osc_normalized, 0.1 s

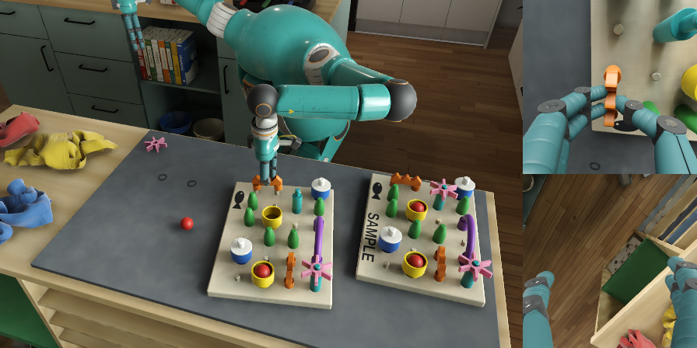R 364 -377 1057, 0 1 -100, 32 95 1, 126, tips 0 -75 146, 12 74 147, -12 74 147. L 423 355 934, -8 -4 -100, 76 65 -8, 6, tips 0 12 144, 12 -10 146, -12 -10 146. Base. Camera 983 977 1661, -50 -57 -65, -75 66 -2

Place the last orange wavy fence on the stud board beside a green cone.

[0.000, 0.000, 0.000, 0.000, 0.000, 0.000, -1.00, 0.000, 0.000, 0.000, 0.000, 0.000, 0.000, 0.000, 0.000, 0.000, 0.000, 0.000, 0.000, 0.000, 0.000, 0.000, 1.00, 0.000, 0.000, 0.000, 0.000, 0.000, 0.000, 0.000, 0.000, 0.000, 0.000, 0.000, 0.000]
